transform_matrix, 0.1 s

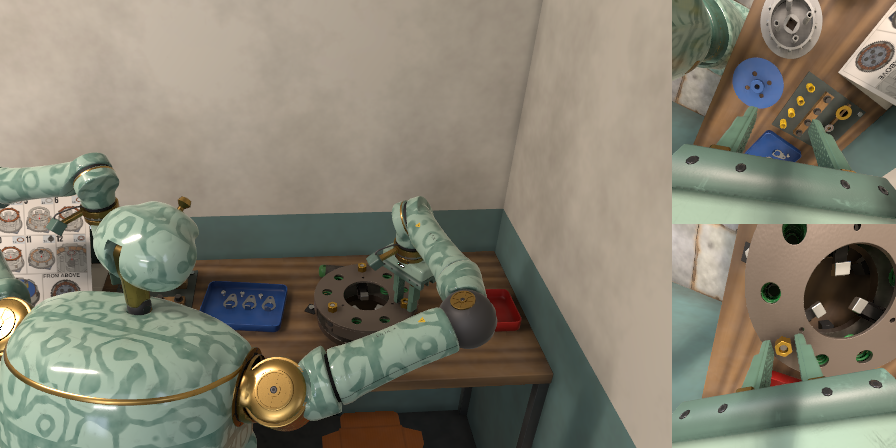R 536 -370 113, 0 0 -100, 55 83 0, 28. L 359 200 205, 0 0 -100, 77 64 0, 66. Base. Camera -513 -494 991, 81 22 -55, 27 -96 2
right matrix: -0.834 0.551 0.000 0.536 0.551 0.834 0.000 -0.370 0.000 0.000 -1.000 0.113; gripper: 0.028
left matrix: -0.641 0.767 0.004 0.359 0.767 0.641 -0.003 0.200 -0.004 0.001 -1.000 0.205; gripper: 0.066
base: 0.000 0.000 0.000

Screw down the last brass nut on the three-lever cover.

right matrix: -0.788 0.615 -0.001 0.536 0.615 0.788 0.000 -0.370 0.001 0.000 -1.000 0.113; gripper: 0.000
